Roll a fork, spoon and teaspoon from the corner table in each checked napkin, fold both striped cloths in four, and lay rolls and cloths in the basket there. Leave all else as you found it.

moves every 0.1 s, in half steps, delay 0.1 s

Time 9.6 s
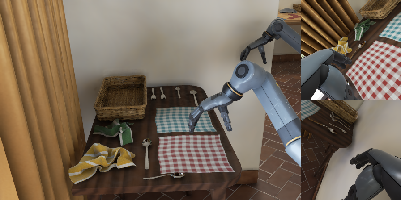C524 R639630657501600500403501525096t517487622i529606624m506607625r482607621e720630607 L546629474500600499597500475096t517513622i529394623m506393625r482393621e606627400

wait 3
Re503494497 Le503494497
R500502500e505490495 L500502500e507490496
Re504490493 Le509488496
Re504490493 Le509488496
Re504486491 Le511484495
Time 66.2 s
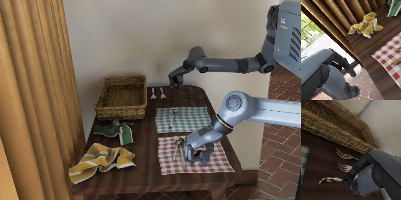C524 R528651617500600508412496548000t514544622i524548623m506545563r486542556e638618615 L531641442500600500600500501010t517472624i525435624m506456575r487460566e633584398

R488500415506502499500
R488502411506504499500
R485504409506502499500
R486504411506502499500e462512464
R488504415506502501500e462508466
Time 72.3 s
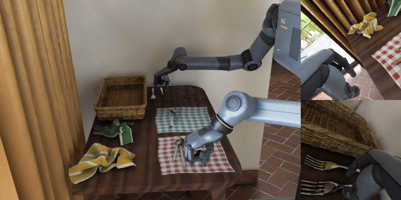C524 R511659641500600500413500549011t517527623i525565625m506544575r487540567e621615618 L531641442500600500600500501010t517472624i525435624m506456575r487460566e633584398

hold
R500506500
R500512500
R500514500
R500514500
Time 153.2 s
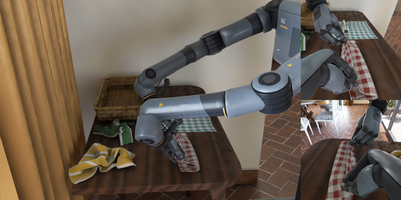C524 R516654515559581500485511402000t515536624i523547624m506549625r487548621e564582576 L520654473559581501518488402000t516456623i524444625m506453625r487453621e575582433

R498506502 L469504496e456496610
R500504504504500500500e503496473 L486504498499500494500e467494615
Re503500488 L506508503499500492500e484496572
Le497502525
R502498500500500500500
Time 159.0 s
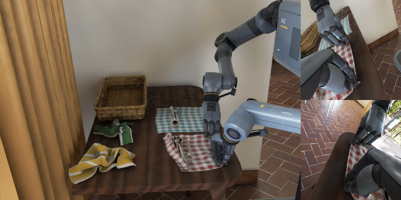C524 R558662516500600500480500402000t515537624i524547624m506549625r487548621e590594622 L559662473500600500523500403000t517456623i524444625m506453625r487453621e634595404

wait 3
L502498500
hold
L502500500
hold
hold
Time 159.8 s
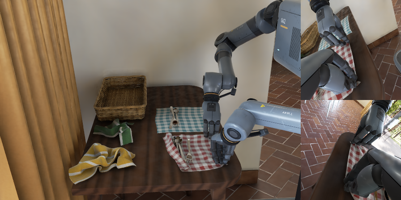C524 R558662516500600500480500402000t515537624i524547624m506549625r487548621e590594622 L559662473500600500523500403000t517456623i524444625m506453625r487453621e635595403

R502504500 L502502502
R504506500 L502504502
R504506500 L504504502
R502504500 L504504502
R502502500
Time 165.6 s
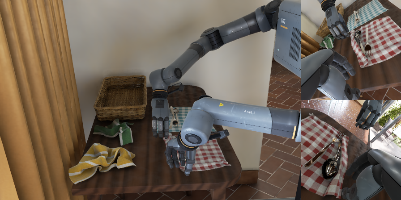C524 R508659517500600501493501400029t517524624i526570625m506569625r485570621e569583600 L521650449500600499536500407030t517477624i526431624m506430624r485430621e612592407

hold
R500500502
hold
hold
R500506500
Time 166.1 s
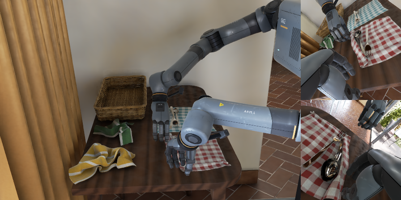C524 R508660516500600501494501400029t517524624i526570625m506569625r485570621e568584597 L521650450500600499536500407030t517477624i526431624m506430624r485430621e612592407

R502510500
R502512500
R502514500
R502514500
R502512500
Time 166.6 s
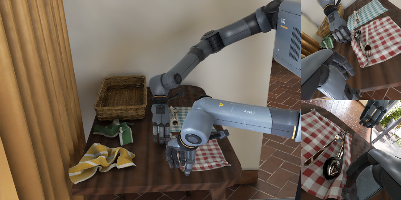C524 R509663515500600501494501400029t517524624i526570625m506569625r485570621e568586596 L521650450500600500536500407030t517477624i526431624m506430624r485430621e612592407

hold
R500504502
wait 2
R496504500500502500500
R490504501500504500500
R486504502500504500500
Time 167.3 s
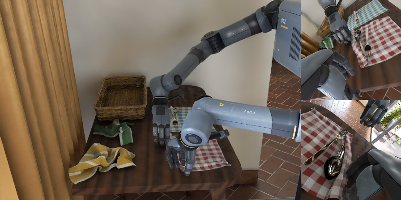C524 R509664515500600501494501400029t517524624i526569624m506569625r485570621e569586596 L521650450500600500536500407030t517477624i526431624m506430624r485430621e612592407

R484504502500504500500
R486504502500504500500i500501501
R486504502500506500500
R486504502t500500499
R486504504500504500500
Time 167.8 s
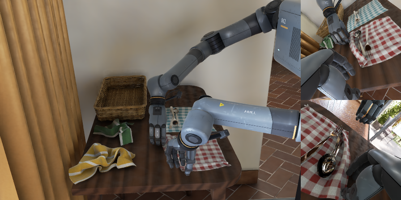C524 R505664515500600501490501401029t517524624i526569625m506569625r485570621e568586594 L521650450500600500536500407030t517477624i526431624m506430624r485430621e612592407

R486504504500506500500
R486504502500506500500t500499500i500501500
R486504502500504500500
R486504502502504500500t500500501
hold
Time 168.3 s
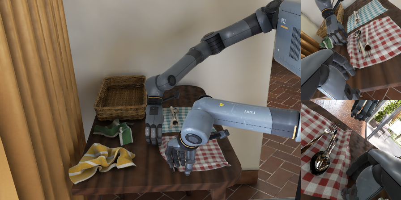C524 R502664516500600500486500401029t517524623i526569625m506569625r485570621e568586592 L521650450500600500536500407030t517477624i526431624m506430624r485430621e612592407

Ri500502500
hold
hold
R498484502500504500500t499494500i501507500m500505500r500505500 L494502501500502500500
R500466500500510500500t499487500i501514500m500511500r499511500 L490502501
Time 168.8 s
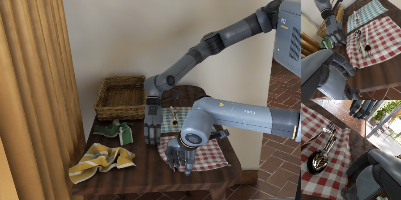C524 R501664516500600501484501401029t517524624i526570625m506570625r485570621e567586591 L521650450500600499536500407030t517477624i526431624m506430624r485430621e612592407

R504466496500518500500t500484500i501515500m500515500r499513500e500478530 L490502503500504500500
R511476493500528500500t500483500i501515500m500517500r499514500 L490500503500504500500
R516482486498534500500t500486500i501511500m500514500r499514500 L490500503500504500500
R524486479498534500500 L490502503500504500500
R527490475500532500500 L490502501500504500500
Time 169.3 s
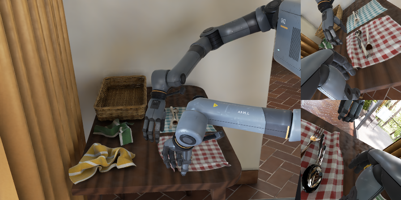C524 R503656513500600501462501408074t516501624i528592625m506592625r483591621e568582599 L518651450500600500532500405030t517477624i526431624m506430624r485430621e609593409

R529492472500534500500 L490502501
R531492470498534500500 L490504501500502500500
R533494468498534500500 L490502503500504500500
R529494470500534500500 L490500503500504500500
R527496475500534500500 L490502503500504500500
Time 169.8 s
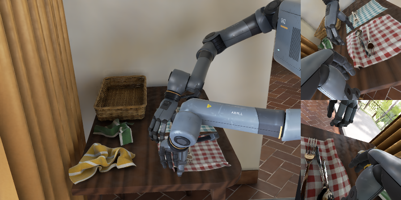C524 R512654505500600500435500424078t516499624i528593625m506594625r483594621e572588600 L515651451500600500529500404030t517477624i526431624m506430624r485430621e605593411

R525500477498532500500 L490502501500504500500
R522502479498532502500 L490502501
R520502480500534500500e509524477 L490502501498504500500
R522504479500534500500 L490502503
R520506482500534500500 L490502503500504500500
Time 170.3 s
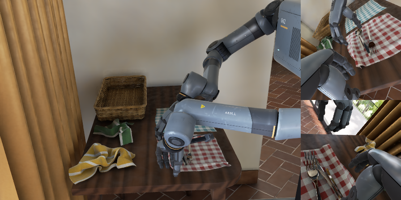C524 R518654499500600500412500452078t516499624i528593625m506594625r483594621e576599594 L512652451500600499526499403030t517477624i526431624m506430624r485430621e601593413

R520506482500534500500 L490502501500504500500
R520508482500534500500 L488500501500504502500
R518510484500530500500 L490502501
R511508491502518500500 L496502502500502500500
hold
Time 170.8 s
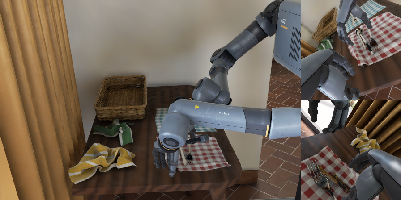C524 R523656494500600500403500478078t516499624i528593625m506594625r483594621e579605585 L510653452500600500522500403030t517477624i526431624m506430624r485430621e598593415

L500498500
hold
R500502502
R500516500
R500532500
R500530500
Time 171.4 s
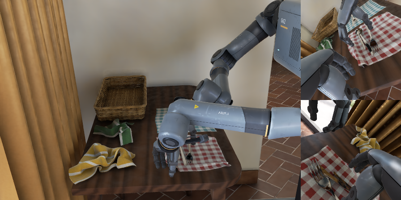C524 R523659495500600500403500478078t516499624i528593625m506594625r483594621e580606585 L510652452500600500522500403030t517477624i526431624m506430624r485430621e598593415

R500522502
R498510500
R494502499 L500500500
R488500499
R484500500e492492497
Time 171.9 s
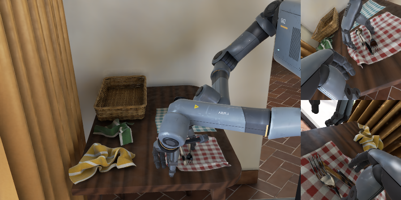C524 R522663495500600500403500478078t516499624i528593625m506594625r483594621e580606584 L510652452500600500522500403030t517477624i526431624m506430624r485430621e598593415

R480498500e489490495
R478498501e491492495
R486498500
R496500500
hold
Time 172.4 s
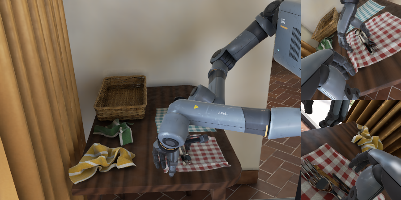C524 R517662495500600500403500478078t516499624i528593625m506594625r483594621e578604583 L510652452500600500522500403030t517477624i526431624m506430624r485430621e598593415

Rt501501500
hold
R500494500t500501500i500498500m500497500r500497500
R504468502500494500500t500506500i499492500m500492500r501492500
R507444505500488500500t500511500i499489500m500488500r501488500
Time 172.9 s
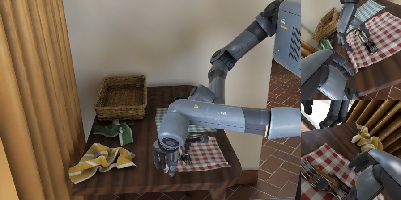C524 R518661495500600500403500477076t517500624i528592625m506592625r483592621e578604583 L510652452500600500522500403030t517477624i526431624m506430624r485430621e598593415

R503456510500478500500t500510500i499489500m500488500r501488500 L501500506500496500500
R496480515500472500500t500510500i499489500m500488500r501488500 L501500512500494500500
R488494518500470500500t500509500i499488500m500488500r501488500e490476535 L500500518500494500500
R484498520500468500500t500509500i500495500m500495500r500495500 L499500524500492500500
R480498522500468500500t500509500i499494500m500495500r500496500 L499500528500492500500
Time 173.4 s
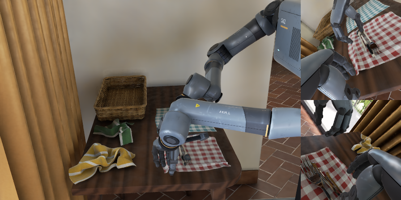C524 R517654498500600500411500455041t517515624i526573625m506573625r485572621e576599591 L509652455500600500527500404030t517477624i526431624m506430624r485430621e599594415

R479498525500468500500t500501499i500496499r500498500 L501500530500492500500
R477498527500468500500t500507499i499492499m500495499 L499500528500494500500
R477498527500468498500t500503500i500499500m500499500 L499502524500494500500
R477500525500468498500t500507499i500498499m500499499 L497502523500494500500
R476498523500470500500t500501500i500503500m500501500 L496504521500494500500
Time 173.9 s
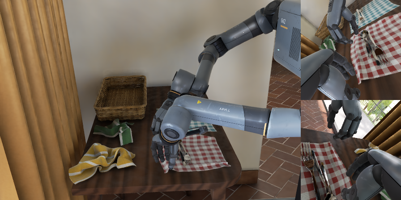C524 R510653505500600500431500427027t517525623i525567624m506568624r485570621e572590599 L509653463500600499534499406030t517477624i526431624m506430624r485430621e599596417

R478500523500470500500t500499500m500501500 L494506521500494502500
R482502522500468500500i500502501 L495508523500494502500
R482506522500468500500 L497510523500494500500
R480508520500468500500 L494510521500494500500
R480512520500468500500e484476488 L492510521500494500500
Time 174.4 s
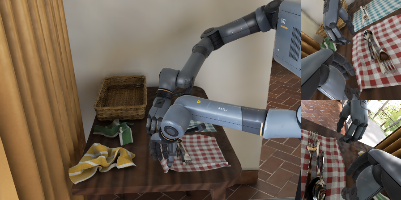C524 R505654511500600500453500412029t517524623i526570625m506569624r485570621e569583601 L508655468500600499539499408030t517477624i526431624m506430624r485430621e598598419

R482514520500468500500 L492512521500494500500
R482514518500468500500 L492514521500494500500
R484514518500470500500 L492512517500494500500
R489508511500482500500 L495506511
hold
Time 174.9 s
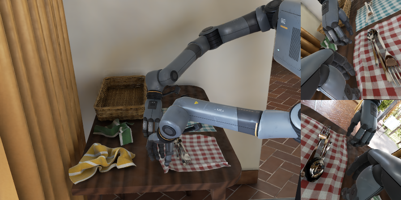C524 R500658516500600500479500402029t517524623i526569625m506569624r485570621e566581596 L505658473500600499544499410030t517477624i526431624m506430624r485430621e596600422

hold
L502500500
hold
hold
R502508500 L500508500
R504516500 L498514500
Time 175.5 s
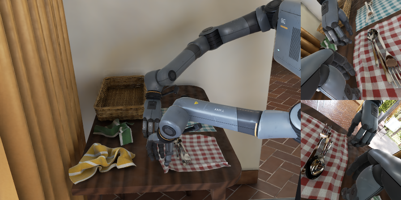C524 R500658516500600500480500402029t517524623i526569625m506569624r485570621e566581595 L506658473500600499544499410030t517477624i526431624m506430624r485430621e596600422

R504520500 L498518500
R500520500 L498518500
R500518500 L498518502
R502516500 L498516500
R502510500 L498510500
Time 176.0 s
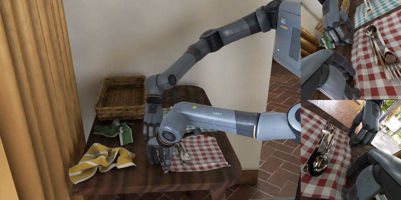C524 R500663516500600500480500402029t517524623i526569625m506569624r485570621e567584593 L505663473500600499544499410030t517477624i526431624m506430624r485430621e596601424

Lt500499500
L500508498500500500500
Li500498501
R500504500t500502500i500497500m500498500r500497500 L500508500t500496500i500501501m500503500r500503500
R497504494t500504500i500495500m500496500r500495500 L496508504t500495500i500504500m500505500r500505500
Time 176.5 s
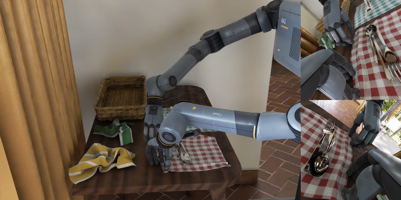C524 R501664516500600500480500402028t517524623i525569625m506569624r485569621e567584593 L505663474500600500544500410028t517476624i525432625m506431625r485431621e596601425

R496504486t500504500i500495500m500496500r500495500 L493508511t500495500i500505500m500505500
R496504484t500504500i500495500m500496500r500495500 L491508513t500495500i500505500m500505500r500505500
R496502484t500504500i500495500m500496500r500495500 L493508513t500494500i500504500m500505500r500505500
R497498490i500495500m500496500r500495500 L497504508t500493499i500504500m500505500r500505500
R498496496t500504500i500495500m500496500r500495500 L498500504t500492499i500504500m500505500r500505500
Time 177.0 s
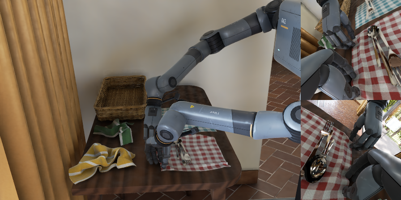C524 R500664513500600500480500402016t517529623i525561625m506563624r486562621e566585590 L503663476500600499544499410018t516473624i525439624m506438625r486438621e594601426

R498496500t500504500i500495500m500495500r500495500 Lt501493499i500504500m500505500r500505500
Rt500504500i500495500m500495500r500494500 Lt500495500i500504500m500505500r500505500
Rt500504500i499495500m500495500r501494500 Lt500496500i500505500m500505500r500505500
R500498500t500504500i499494500m500495500r501494500 Lt500496500i500505500m500505500r500505500
Rt500504500i499494499m500495500r501494500 Lt500495500i499506500m500505500r500505500
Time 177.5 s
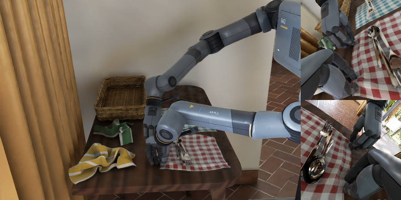C524 R500663513500600500480500402003t517535623i524553625m506556624r487553621e566584590 L503663477500600500544500410002t516464624i524445625m506446625r487446621e594601427

Rt500504500m500495500 Lt500495500i499506499m500506500r500505500
Rt500505500i500496499m500495500r500497499 Lt500495500r500504500
Rt500506500m500495500 Lt501493500
Rt500507500m500497500r500499500 Lt501492499i500502499
Rt500508499i500497499 Lt501492497i500505498m500503498
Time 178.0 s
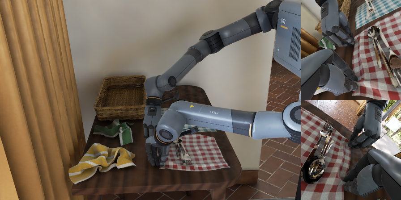C524 R500663513500600500480500402000t516537625i524551625m506548625r487548621e566584590 L503663477500600500544500410000t516461625i524447626m506451626r487452621e594601427

Ri500496499 Lt502485494i499511496m500505497
Rt502514495i499492497m500496498 Lt503478491i499515494m500507496
Rt503521492i499487495m500494497 Lt503476491i499516494
Rt504524490i499485494m500493496
hold
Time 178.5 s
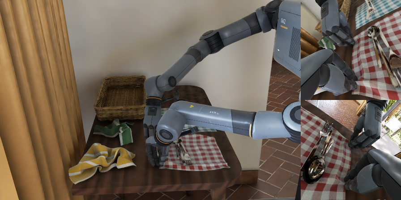C524 R500663513500600500480500402000t516542624i524549625m506548625r487547621e566584590 L503663477500600500544500410000t516460624i524447626m506452625r487452621e594601426

hold
R502494500 L502494500
R502490500 L502488500
R504486500 L504486500
R506486499e497486510 L506484501
R506486499 L506484501
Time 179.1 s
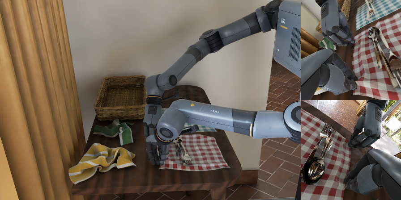C524 R500661513500600500480500402000t515542624i524548624m506549625r487547621e566583591 L504661476500600499544499410000t515460624i524448626m506452625r487452621e594601426

R508486501t502500500i500501500m500501499r500502500 L508484501
R510486501i500504501m500502499r500504500 L510482501
R514484500t502501500 L512482501
R516482500m500501500 L514482500
R516484500i500502500 L516482500e510492483
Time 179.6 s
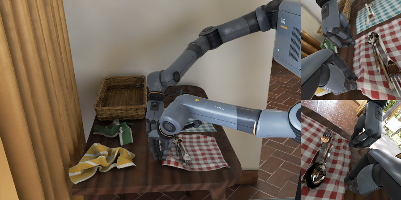C524 R503657513500600500480500402000t515540624i524549624m506551625r487551621e566580596 L507656477500600499544500410000t515460624i524448626m506452625r487452621e597600422

R510490501i500503500 L510488501
hold
L500500500
Rt502502499
Ri500504501
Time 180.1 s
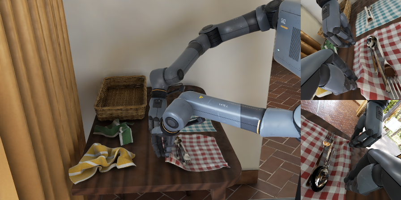C524 R505655513500600500480500402000t515540624i524549624m506551625r487551621e566579598 L508654477500600499544499410000t515460624i524448626m506452625r487452621e598599421

Rt501502499
Ri500503500
Rt501503499i500503500
Ri500503500
Ri500503500
Ri500503500
Ri500503500
Ri500503500
Ri500503500
Ri500504500
Ri500504500
Ri500504500
Rt501502499i500504500
Ri500504500
Ri500504500m500499499
Rt501503499i500503500
Rt501504499i500503500
Ri500503500
Ri500503500
Ri500503500
Rt501503499i500504500
Ri500504500
Ri500504500
Ri500504500
Ri500504500
Ri500504500
Ri500504500
Ri500504500
Ri500504500
Ri500504500
Ri500504500
Ri500504500
Ri500504500
Ri500504500
Ri500504500
Ri500504500
Ri500504500
Ri500504500
Ri500504500
Ri500504500
Ri500504500
Ri500504500
Ri500504500
Ri500504500
Ri500504500
Rt500502498i500504500
Ri500504500
Ri500504500
R500500500i500505500r500501500
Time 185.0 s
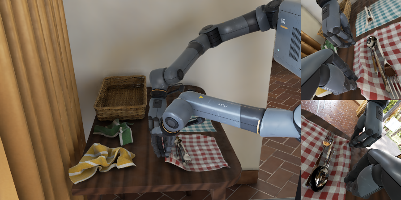C524 R505655513500600500480500402000t514539622i524549624m506551624r487551621e566579598 L508654477500600499544499410000t515460624i524448626m506452625r487452621e598599421

R494504503500498500500t501497501i501510502m500505501r500505500
R491508505t500487501i502517501m500513501r499510500
R491510505500498500500t500481501i502518501m500517501r499513500
R493510505500498500500i501515500m500512500
R495510505500498500500t501493500i501506499m500507500r499509500
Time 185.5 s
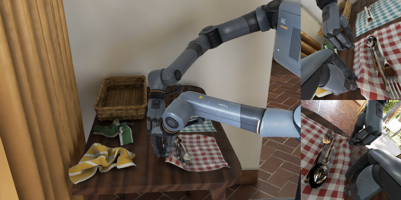C524 R503657514500600500481500402019t514529623i525565626m506563625r486561621e566580596 L508654477500600499544499410000t515460624i524448626m506452625r487452621e598599421

R495510505500498500500
R496512502500498500500t501501500i500499499
R496512500500498500500
R498512500500498500500i500499500
R500512500t501501500
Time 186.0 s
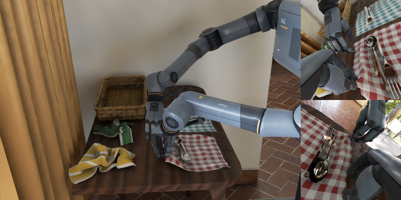C524 R502660514500600500484500401031t515522623i526571625m506569625r485570621e566582594 L508654477500600499544499410000t515460624i524448626m506452625r487452621e598599421

R502514500
R500516500
R500516500t501501501i500499500
R500514500
hold
